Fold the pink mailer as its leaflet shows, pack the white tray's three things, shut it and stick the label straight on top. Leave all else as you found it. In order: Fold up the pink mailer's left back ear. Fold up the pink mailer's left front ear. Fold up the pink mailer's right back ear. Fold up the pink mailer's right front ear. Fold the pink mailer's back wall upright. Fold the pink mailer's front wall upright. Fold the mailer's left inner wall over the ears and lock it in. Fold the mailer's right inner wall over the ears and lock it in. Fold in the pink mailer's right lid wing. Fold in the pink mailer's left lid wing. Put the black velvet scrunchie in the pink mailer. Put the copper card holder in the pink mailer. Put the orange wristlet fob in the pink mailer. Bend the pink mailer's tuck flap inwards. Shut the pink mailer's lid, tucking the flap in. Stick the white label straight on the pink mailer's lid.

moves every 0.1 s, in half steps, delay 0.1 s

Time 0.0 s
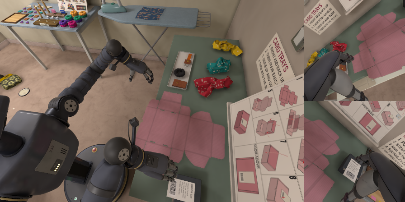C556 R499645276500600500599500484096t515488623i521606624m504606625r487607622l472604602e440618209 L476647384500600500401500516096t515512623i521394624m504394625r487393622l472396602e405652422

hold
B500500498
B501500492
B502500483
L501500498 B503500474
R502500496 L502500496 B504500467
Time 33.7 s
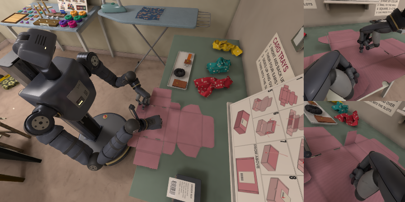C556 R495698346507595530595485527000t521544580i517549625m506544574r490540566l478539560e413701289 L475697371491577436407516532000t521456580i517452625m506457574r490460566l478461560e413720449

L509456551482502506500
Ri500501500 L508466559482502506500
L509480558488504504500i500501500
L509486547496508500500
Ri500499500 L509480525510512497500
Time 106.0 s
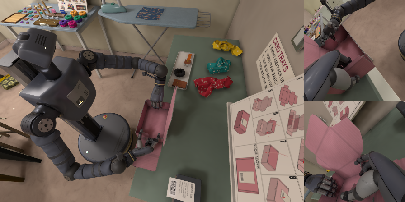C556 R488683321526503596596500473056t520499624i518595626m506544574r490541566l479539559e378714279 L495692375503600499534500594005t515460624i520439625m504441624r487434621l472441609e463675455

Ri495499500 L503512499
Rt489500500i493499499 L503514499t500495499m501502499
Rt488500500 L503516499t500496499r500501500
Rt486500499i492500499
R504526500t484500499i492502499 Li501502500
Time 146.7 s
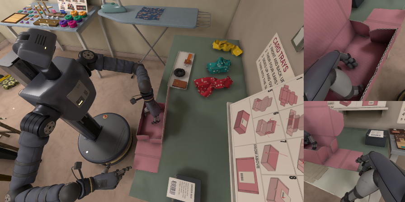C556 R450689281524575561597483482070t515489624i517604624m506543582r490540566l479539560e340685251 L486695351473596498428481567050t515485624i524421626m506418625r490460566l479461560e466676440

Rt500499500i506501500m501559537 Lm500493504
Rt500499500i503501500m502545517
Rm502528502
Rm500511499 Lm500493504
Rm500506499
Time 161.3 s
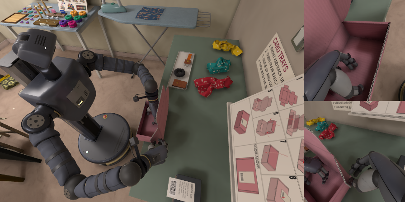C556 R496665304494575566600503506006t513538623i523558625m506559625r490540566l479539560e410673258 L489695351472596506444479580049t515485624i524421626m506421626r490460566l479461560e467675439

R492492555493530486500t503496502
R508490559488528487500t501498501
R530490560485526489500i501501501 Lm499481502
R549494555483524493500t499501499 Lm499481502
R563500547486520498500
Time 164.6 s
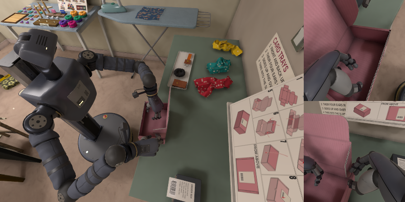C556 R492665311511581558599493491018t515530624i524563625m507563625r490540566l479539560e403675254 L489683354469595502433477570031t516473623i523428625m506425624r490460564l479461558e469669439

R459514548474476505500t501496500i500504500m500504500 L511446558485494494500t499505503i500500501m500500502r500500501l500500501
R477516556475476507500i500504500m500503500 L519472581480506492500t498515505i501496502r500500502l500500502
R489516558477478510500t500496500i500505500m500504500 L524486594473516491500t500498500i500502500m500502500
R497518559478478512500t500496500i500505500m500504500 L535488594473518493500t500502501i501502500m500502500r500500501
R504520558478478512500t500496500i500504500m500504500 L545486590476516496500t501493499i500504499m500503499
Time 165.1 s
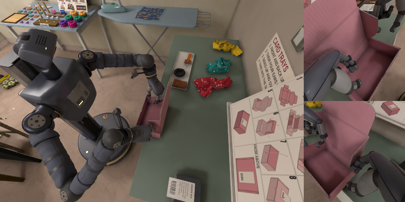C556 R482669323496592539599498513029t515525624i524569625m507569625r490540566l479539560e409671257 L492669371475596486430492571024t515471624i523432625m506432625r490460565l479461559e465668456

R508526553478478511500t500496500i500503500m500504500 L556482584476514501500t502480494i499510497m500509497r500499498l500499498
R513534548479478513500t500496500i500503500m500504500 L565480574479510504500t500498501i500504501m500503501r500500501l500500501
R519548538482478517500t500496500i500504500m499504500 L576484553482500512500t499504502i501501501m500502502r500500501l500500501
R524560525485478515500t500496500i500504500m499503500 L583492530485490520500t499508503i501500501m500501502
R527574513490482513500t500496500i500504500m500504500 L580500505490482524500t500499500m500501500
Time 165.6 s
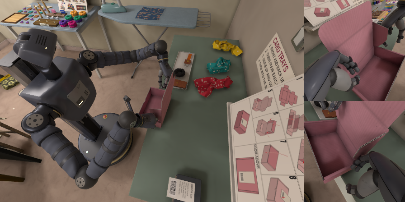C556 R484678336478596517593516533041t515519624i524575625m507575625r490540566l479539560e423667269 L508664391470590468437507577010t515463623i523439625m506437625r490460566l478461560e459670467

R526578506494488508500t500496500i500503500 L573504487492478525500t501489497i499506499m500505498r500500497l501500498
R516564502497494503500 L557504472492476525500t500497499i500501500m500502499r500500499l501500500
R507544499 L537504461493476523500t501490497i499505499m500506498r500500498l500500498
R503532499 L505502450495478517500t500503501i500499500m500499500r500500501l500500501e504502484
R500526500 L476500449495478511500t500494498i499504499m500503499r500500499l500500499
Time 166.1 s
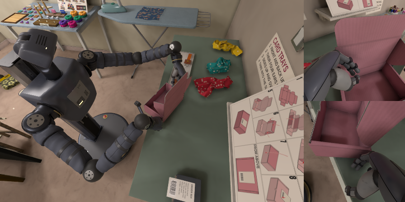C556 R489695338470595509588524541050t515514624i524579625m507579625r490540566l479539560e426672274 L525665387458578453423497563001t516459622i523443625m506442624r490460565l479461559e466666456

R496522498 L450502473498474506500t499508503i501498501m500498502r500500502l500500501
R494520498m499504502 L434502497497470501500t499507502
Rm499505503 L432502498497468497500
Rm499506503 L438504483497468492500
Rm499507504 L450500469498468488500
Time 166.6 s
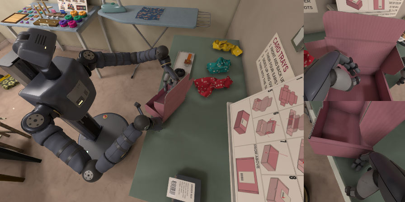C556 R489697339472596509589522541048t515514624i523578625m506576623r490540566l479539560e425673274 L512665380469574441409495541007t515464624i524442625m506441625r490460566l478461559e458673466

Ri500502500m500508504 L463496459500468485500
Rm500509504 L477492450504468484500
L493488443507470483500
Ri500501501m500510505 L516490440511474485500
Rm499511505 L532496438513478488500
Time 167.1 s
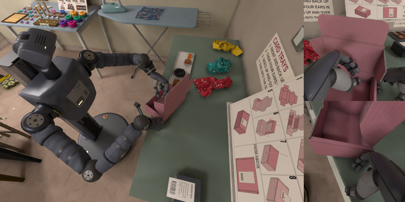C556 R489696338473596509589521541049t515514624i524580625m506576623r490540566l479539560e425673274 L504663368500578437401509512008t515465624i524442625m506441625r490460566l478461559e458675464

L544502440513482495500
Rm499512505 L549506449512484498500
Ri500499499m499513504 L536508469509490499500
Rm500514504 L515506491502498501500t500502500i500498500m500499500
L489500515496504500500
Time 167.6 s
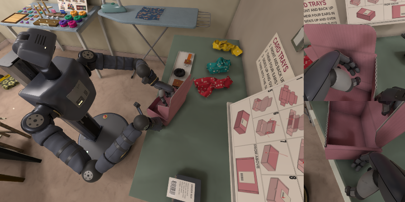C556 R489696338473596509589521541049t515514624i523580626m506576625r490540566l479539560e425673274 L515663355513584447401514498008t515465624i524442625m506441625r490460566l478461559e467671446

Rm500515504 L469498533494508500500t500502500i500497500m500498500
Rm499516504 L460498540493510501500
L462498541490512503500t500501500m500498500e475508561
Rm499517504 L474502548491514505500m500499500
Rm500517504 L487508553493516508500
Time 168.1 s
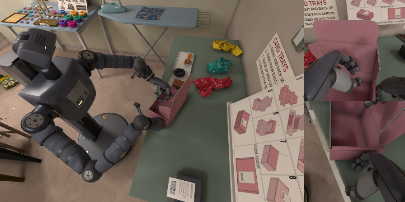C556 R489696338473596509589521541049t515514624i523579625m506577625r490540566l479539560e425673274 L506662363509580441401514504013t515467624i524439625m506439625r490460566l478461559e462674457

Rm500518504 L506510554496520509500
L520508551498520510500
Rm500519503 L518506531500512506500
hold
Rm500520503
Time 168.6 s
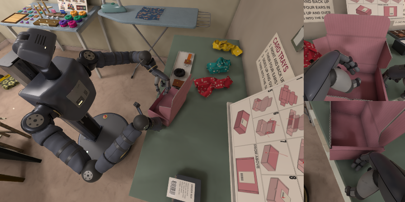C556 R489696338473596509589521541049t515514624i523579625m506577625r490540566l479539560e425673274 L506664376494578438402508519014t515467624i524439625m506439625r490460566l478461559e455674470

hold
Rm500520503 L504502500
hold
Rm500521503 L506502500
hold
hold
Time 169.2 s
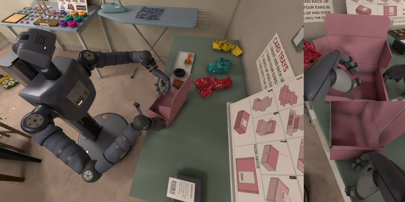C556 R489696338473596509589521541050t515514624i523579625m506578625r490540566l479539560e425673274 L506663376494579438402508519014t515467624i524439625m506439625r490460566l478461559e455674470

hold
R497502497m499521503 L511508520512510498500t500502500i500499500m500499500
R493480497500502506500m499522503 L516514541521522496500t500503500i500498500m500498500
R482458508501508503500e504478491 L514516549524526495500
R468438521502514496500m500503500 L512514550524526495500t500502500i500498500m500498500
R458428528503518493500m501485498 L508510549526526495500
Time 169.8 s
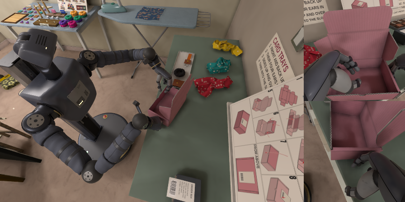C556 R487692339471595510589523539060t515514624i523579625m506598628r490540566l479539560e425671273 L509666383489586450406507532018t515470624i524437625m506437625r490460566l478461559e455671474

R456430529503520493500m501482498 L508512549526526495500t501502500i500498500m500498500
R457434532503520493500m500486498 L514530549524524495500
R461438532503518493500m500494499 L517544548519520495500t501500500i499500500m500501500
R475462520502510496500 L512556535512512496500t500499500i500501500m500501500
L507560516t500497500i500503500m500503500
